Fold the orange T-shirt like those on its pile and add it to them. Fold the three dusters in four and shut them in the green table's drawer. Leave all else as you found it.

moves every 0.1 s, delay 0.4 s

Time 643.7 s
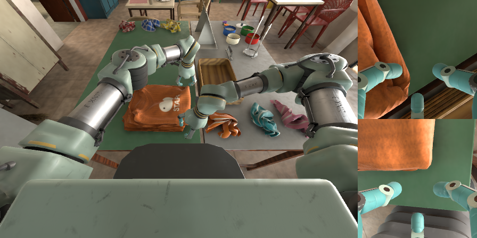C558 R511624316473596505577525441048t500468647i527516647m472516647e594553321 L510623396500596527495473596046t500531647i527484646m473485647e466555326 E500558

R506473503497516496500t500499500i501501500m499500500 L484475494496500500500t500501500i501499500m499499500
R510476507497517496500 L480476490495501501500
R513477511497518496500i501501500m499501500 L476477486494501501500t500501500
R516478515497518496500 L471477483494501501500t500501500i501500500
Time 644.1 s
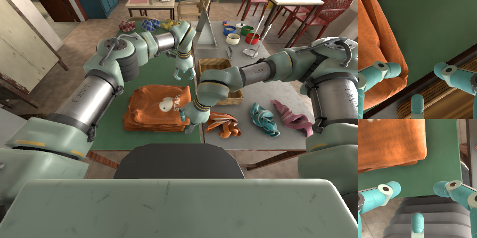C558 R512612315479598505570518431049t500467647i528516647m472516647e593545322 L508612396504597524495476597049t500533647i528484646m472484647e460548328 E500558

R519478519497518496500t500499500i501500500m499501500 L467479479494501501500t500501500i501500500m499500500
R522478523497517495500 L463479476494501501500
R525479527497517495500i501500500 L460480472494501501500t500501500
R528480530497518495500 L456480469494500501500
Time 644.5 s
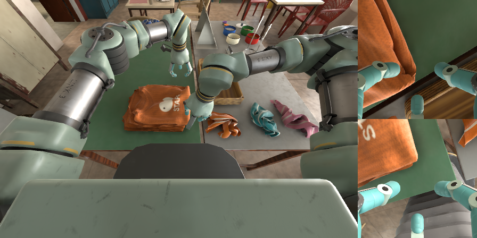C558 R516605318484599505556513418051t500466647i529517647m471517647e593539321 L501605393504598519496481598051t500534647i529483647m471483647e454542328 E500558

R530482533497518496500t500499500i501501500m499500500 L453482466494500501500t500501500i501499500m499499500
R533483536497518496500 L449483464494501502500
R535484539498517496500 L446484462494501502500
R538485542498518495500 L443484459494501502500
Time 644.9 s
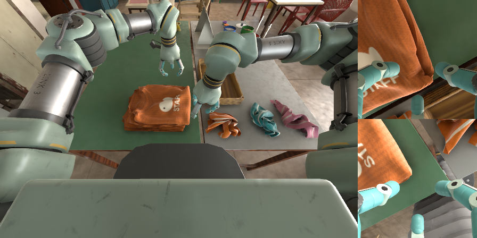C558 R523598326490599504539508408053t500465647i530517647m470518647e598534318 L490598385503599513497488599053t500535647i530483647m470483647e441536327 E500558

R538486543498517495500 L443485458494501501500
R534488538498515496500 L449488462495501501500
R527491530498512497500 L459491469496500501500
R517495518 L475495480
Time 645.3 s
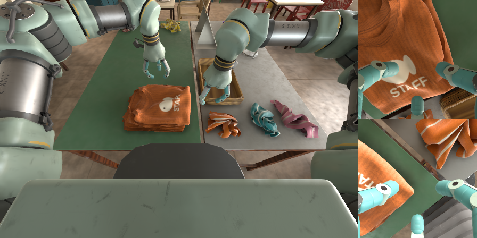C558 R534593338495600502520503402054t500465647i531518647m470517647e603530315 L474593374501600506498494600055t500535647i531482647m469482647e423531323 E500558

R509497509
L496498496
hold
hold
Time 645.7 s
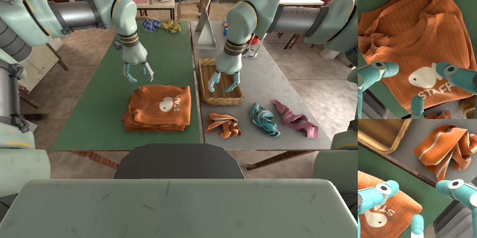C558 R546589351500600499503499400054t500465647i531518647m470517647e605527313 L457589361500600501499499600055t500535647i531482647m469482647e404527314 E500558

hold
hold
hold
L501499500
hold
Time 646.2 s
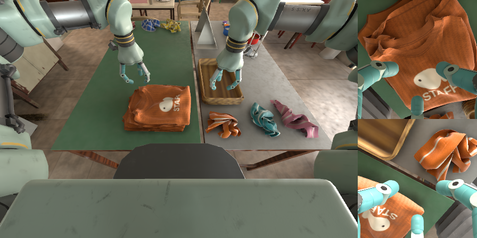C558 R546589352500600499502499400054t500465647i531518647m470517647e605527313 L456589361500600501498499600055t500535647i531482647m469482647e403526313 E500558

hold
hold
hold
B499500499
B497503497
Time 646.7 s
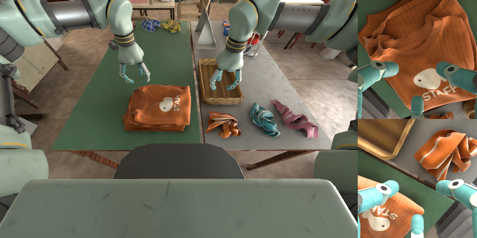C558 R546589352500600500502500400054t500465647i531518647m470517647e605527313 L456589361500600501499499600055t500535647i531482647m469482647e403526314 E500558

B495506493
B492510489
B488513486
B485516483
B482519479
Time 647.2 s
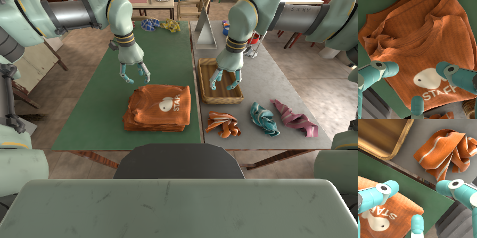C558 R546589352500600499502499400054t500465647i531518647m470517647e604527313 L456589361500600500499500600055t500535647i531482647m469482647e403526313 E500558

B480523475
B477526472
B475529469
B472531466
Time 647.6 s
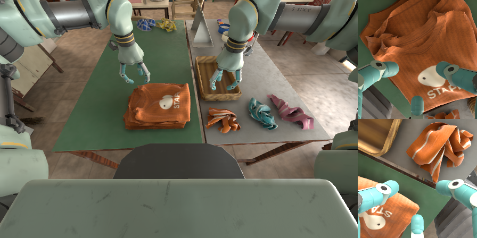C558 R546589352500600499502499400054t500465647i531518647m470517647e605526314 L456589361500600501498499600055t500535647i531482647m469482647e403526313 E500558

B470534463
B467537460
B465541458
B463543455
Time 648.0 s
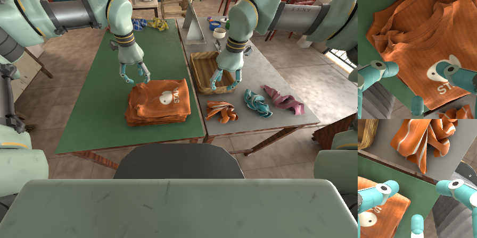C558 R546589352500600499502499400054t500465647i531518647m470517647e605527315 L456589361500600501498499600055t500535647i531482647m469482647e403526313 E500558

B462545452
B460547450
B458549448
B456551446
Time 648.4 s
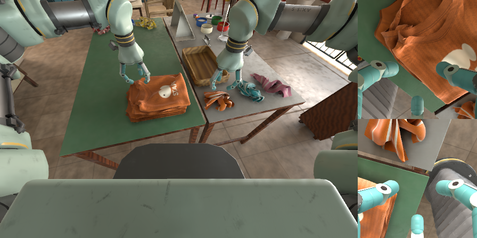C558 R546589352500600499502500400054t500465647i531518647m470517647e605527316 L456589361500600501499499600055t500535647i531482647m469482647e403526314 E500558

B455553444
B454555442
B453556441
B452557440
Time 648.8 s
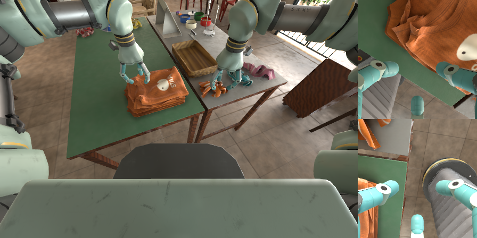C558 R546589352500600499502499400054t500465647i531518647m470517647e604527313 L456589361500600501498499600055t500535647i531482647m469482647e403526313 E500558

B452558439
B451559438
B450559438
B450560438
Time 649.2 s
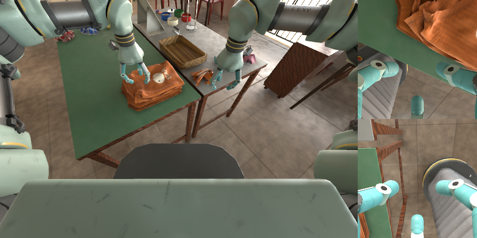C558 R546589352500600500502500400054t500465647i531518647m470517647e605527318 L456589361500600501498499600055t500535647i531482647m469482647e404526314 E500558

B450560437
B450560437
B451559437
B451559438
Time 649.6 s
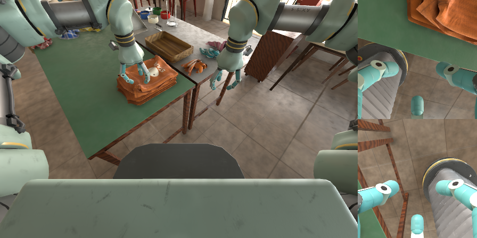C558 R546589352500600499502499400054t500465647i531518647m470517647e605527318 L456589361500600501498499600055t500535647i531482647m469482647e404527314 E500558

B451559439
B452558440
B453556441
B454555442
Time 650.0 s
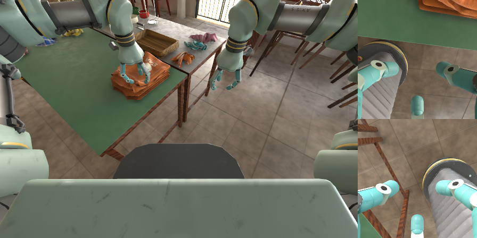C558 R546589353500600500502500400054t500465647i531518647m470517647e605527319 L456589361500600501499499600055t500535647i531482647m469482647e404527315 E500558

B455554443
B456552445
B457550447
B459548449
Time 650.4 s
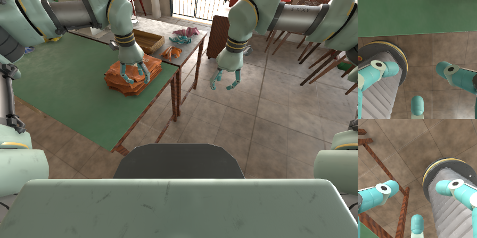C558 R546589352500600500502500400054t500465647i531518647m470517647e606527318 L456589361500600501498499600055t500535647i531482647m469482647e404527315 E500558

B461546451
B463543454
B465541457
B467538459
